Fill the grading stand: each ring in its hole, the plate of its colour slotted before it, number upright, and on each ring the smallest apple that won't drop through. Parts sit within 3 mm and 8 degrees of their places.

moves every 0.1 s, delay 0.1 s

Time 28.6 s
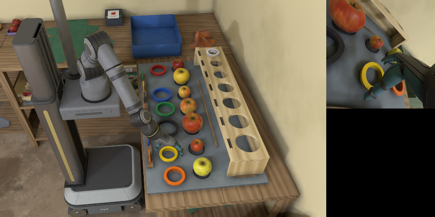C545 R507745435502600499597498475081t512487602i518593602m503593604e442647484

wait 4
R501500501
hold
hold
hold
R500506501t500503502i500497502m500497502
R500511501501500500500t500506502i500495502m500495501
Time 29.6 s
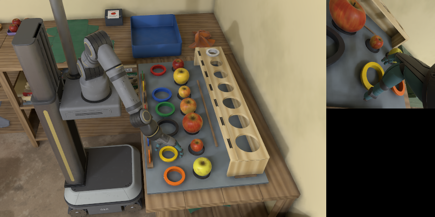C545 R507746435502600499597498475081t512487602i518593602m503593604e442647484

R500511501i500495502m500494501
R500507500t500505501i500496501m500494500
R500503500t500502501i500498501m500494500
Ri500497501m500494500
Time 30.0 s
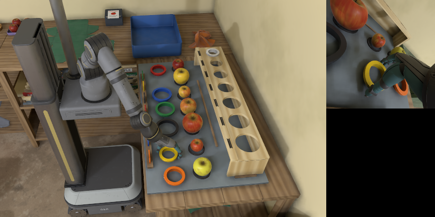C545 R507749436502600500597498475081t513493604i518587605m503586605e442649482

Rt500502500i500493500m500494500
Rt500506500i500494500m500494500
Ri500496500m500499500
Rt500504501i500500501m500499500
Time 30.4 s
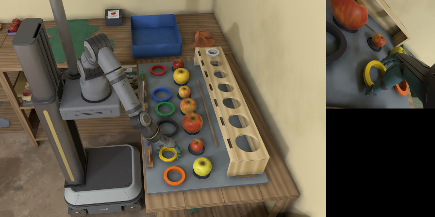C545 R507749436502600500597498475074t513494604i518582605m503581605e442649482

Rt500507502i500497501m500497500
Rt500511502i500493501m500495500
hold
Rt500512501i500493501m500494500
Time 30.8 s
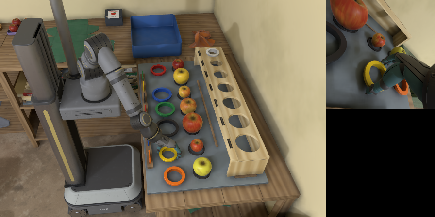C545 R507749436502600500597498475073t513496605i518581606m503581605e442649482

hold
hold
R502486505
R506472511500499501500
R513459524500497502500
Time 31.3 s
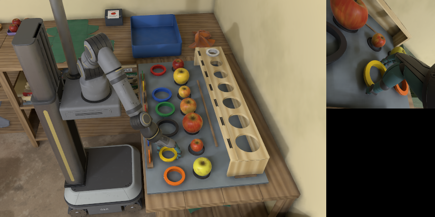C545 R507749436502600500597498475072t513496604i518581606m503581605e442648482

R520455538501495503500
R526458549501492505500
R529462556501490506500
R531467560501488507500
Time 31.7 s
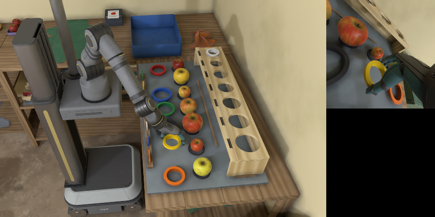C545 R512736445499600501598501480072t513496604i518581606m503581605e442642493

R532471563501486508500
R533474564501486508500
R533476564501486508500
R534478565500487508500
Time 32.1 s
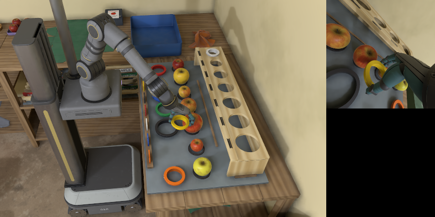C545 R521726464491600501599509493072t513496604i518581606m503581605e444639502

R534480565500488507500
R534481566500490506500
R534483566500493504500
R534484566
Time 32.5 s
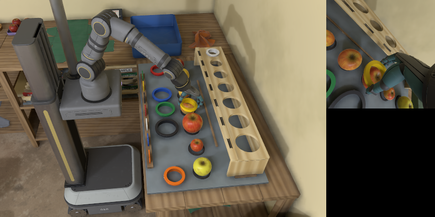C545 R531720483484599499598516506072t513496604i518581606m503581605e447639508

R533485566500499500500
R533486566500503498500
R532487565501506496500
R531489563501508495500
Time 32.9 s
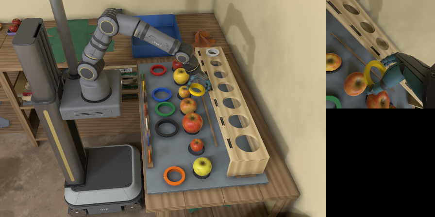C545 R541715504482598498598518509072t513496604i518581606m503581605e451640514

R529490560501509494500
R527492557500510493500
R526493555500511493500
R526494554500512493500
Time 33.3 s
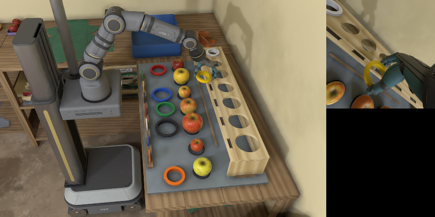C545 R550712522487599500599513500072t513496604i518581606m503581605e454642521

R527495555500512493500
R529497558499512493500
R530499561499512493500
R530502562499511493500
